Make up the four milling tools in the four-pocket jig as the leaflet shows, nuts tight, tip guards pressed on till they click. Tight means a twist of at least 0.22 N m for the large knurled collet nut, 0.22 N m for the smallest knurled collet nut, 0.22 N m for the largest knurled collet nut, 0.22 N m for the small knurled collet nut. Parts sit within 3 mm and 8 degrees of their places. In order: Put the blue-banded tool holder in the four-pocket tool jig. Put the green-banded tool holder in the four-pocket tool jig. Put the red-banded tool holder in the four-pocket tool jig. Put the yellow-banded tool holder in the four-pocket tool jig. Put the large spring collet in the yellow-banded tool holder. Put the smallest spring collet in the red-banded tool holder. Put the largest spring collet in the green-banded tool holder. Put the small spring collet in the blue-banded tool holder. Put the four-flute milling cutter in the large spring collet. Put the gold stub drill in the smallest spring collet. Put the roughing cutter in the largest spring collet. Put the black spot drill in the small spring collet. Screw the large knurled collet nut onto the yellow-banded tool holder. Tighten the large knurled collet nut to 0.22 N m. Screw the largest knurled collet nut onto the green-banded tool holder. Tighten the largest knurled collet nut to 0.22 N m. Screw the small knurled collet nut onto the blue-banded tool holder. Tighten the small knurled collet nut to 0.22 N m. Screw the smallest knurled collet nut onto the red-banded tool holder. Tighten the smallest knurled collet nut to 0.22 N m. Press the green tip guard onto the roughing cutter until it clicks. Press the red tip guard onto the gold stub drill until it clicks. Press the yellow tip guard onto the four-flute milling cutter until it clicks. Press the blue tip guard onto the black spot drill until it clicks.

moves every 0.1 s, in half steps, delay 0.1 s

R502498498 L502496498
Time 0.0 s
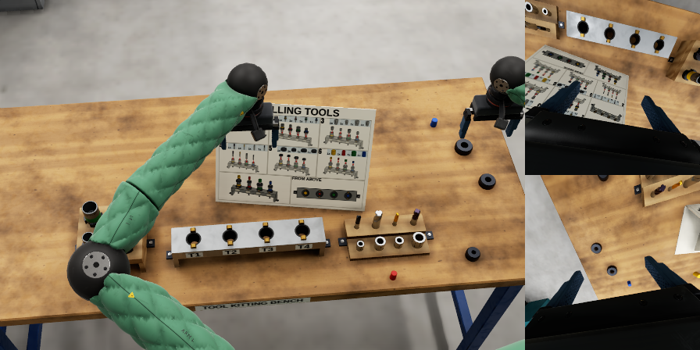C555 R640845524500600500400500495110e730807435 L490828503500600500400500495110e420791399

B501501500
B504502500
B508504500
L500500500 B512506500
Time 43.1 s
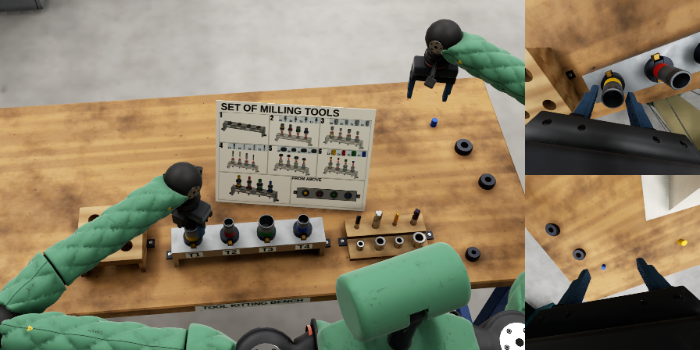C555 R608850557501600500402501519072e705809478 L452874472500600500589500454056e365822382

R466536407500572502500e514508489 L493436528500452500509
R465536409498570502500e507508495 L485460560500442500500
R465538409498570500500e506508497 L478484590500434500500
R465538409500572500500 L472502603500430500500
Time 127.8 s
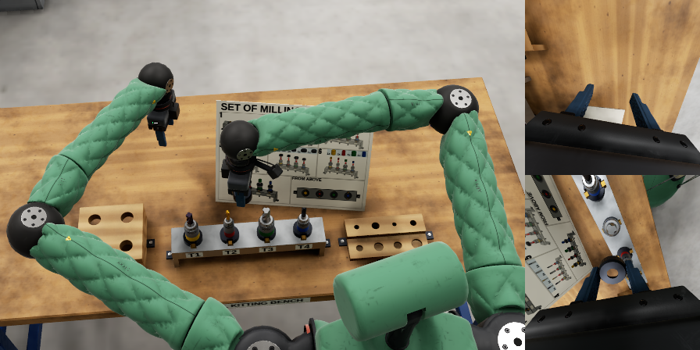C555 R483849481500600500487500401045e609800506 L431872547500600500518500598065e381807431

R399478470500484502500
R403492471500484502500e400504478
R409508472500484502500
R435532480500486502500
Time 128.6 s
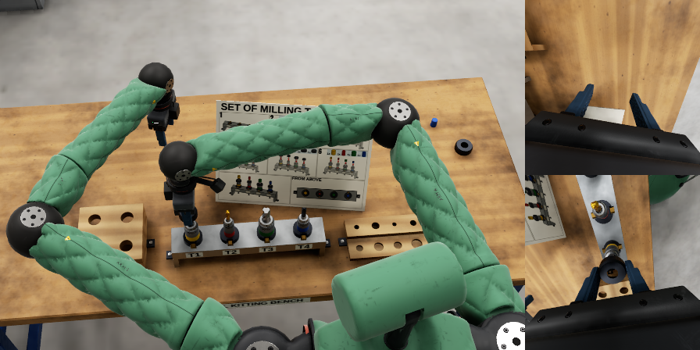C555 R452857473500600500507500400045e576804499 L431872547500600500518500598065e382806431

hold
hold
hold
hold
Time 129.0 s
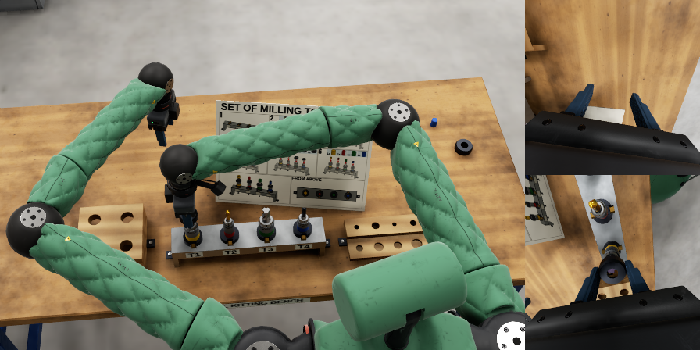C555 R452859472500600500507500400045e576805500 L431872547500600500518500598065e381806431

hold
R504496499
R506496499
hold
hold
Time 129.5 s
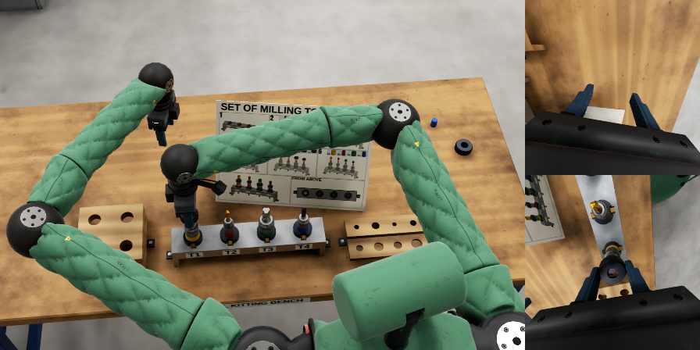C555 R453859473500600500507500400045e576805500 L431872547500600500518500598065e381806431

hold
R502500498
R502504498
R504506497
R504506497
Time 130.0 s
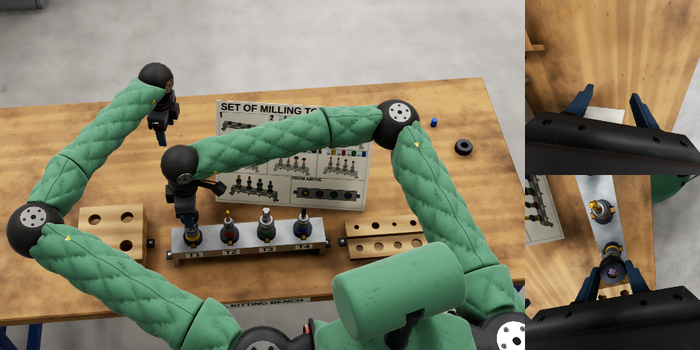C555 R453860473500600500507500400045e576806500 L431872547500600500518500598065e381806431

R502508498
R502508498
R502508498
R502506498
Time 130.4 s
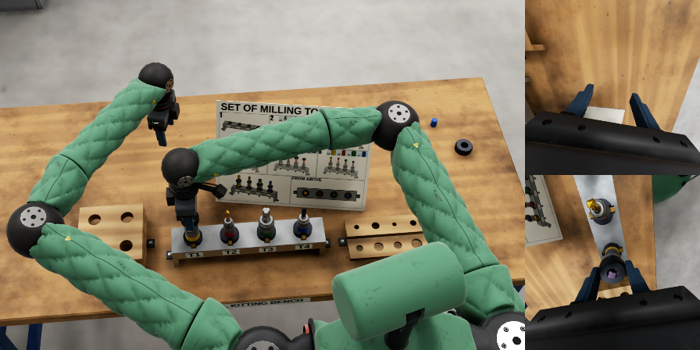C555 R453863472500600500507500400045e576807500 L431872547500600500518500598065e381806431

R502506498
R504506499
R504508499
R502506498
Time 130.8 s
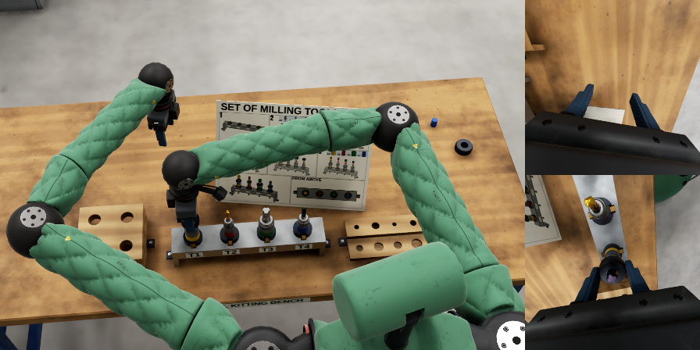C555 R453865473500600500507500400045e576808500 L431872547500600500518500598065e381806431

R502508498
R502508498
R502508498
R502506498
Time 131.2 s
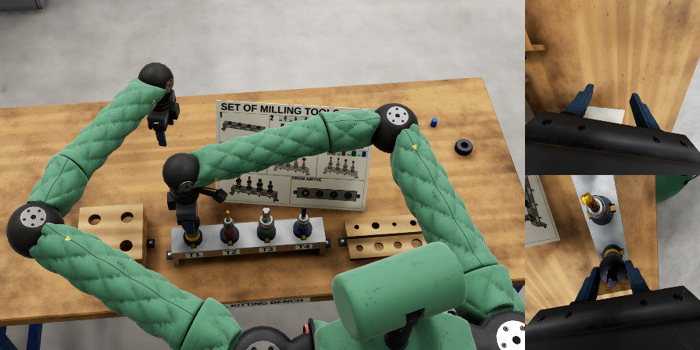C555 R453868473500600500507500400045e576810500 L431872547500600500518500598065e381806431

R504506497
R504508497
R502508498
R502506498
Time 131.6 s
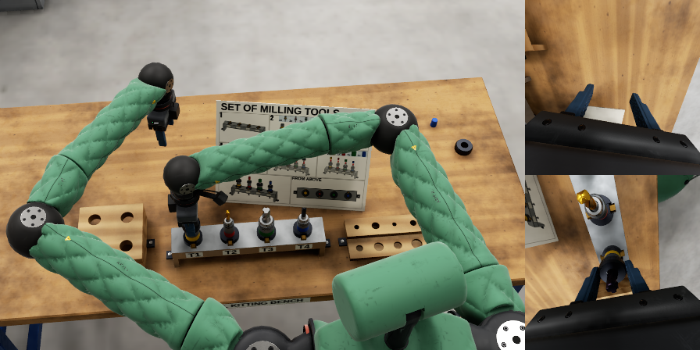C555 R453870473500600500507500400045e576811501 L431872547500600500518500598065e381806431

R502496498
hold
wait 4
R502496498502546500500
R502496498502592500500
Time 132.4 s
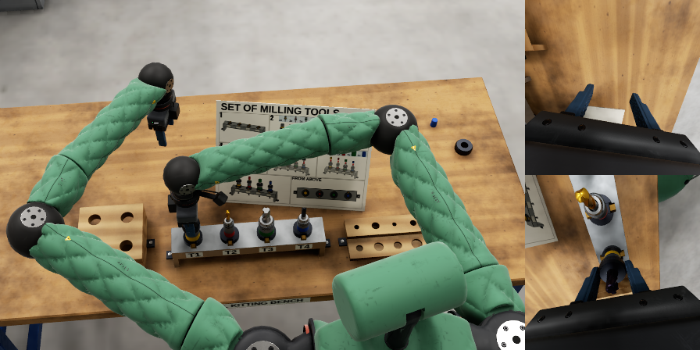C555 R453870473500600500502500400045e576811501 L431872547500600500518500598065e381806431

R502496498500606500500
R504496497500606502500
R504496497502606500500
R502496498500610500500
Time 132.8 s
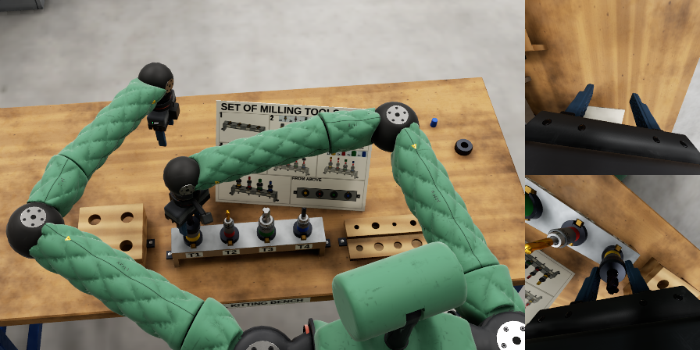C555 R453870472500600500429500430045e576808500 L431872547500600500518500598065e381806431

R502496498500608500500
R502496498502608500500e491484494
R502496498502610500500
R502496498500608500500
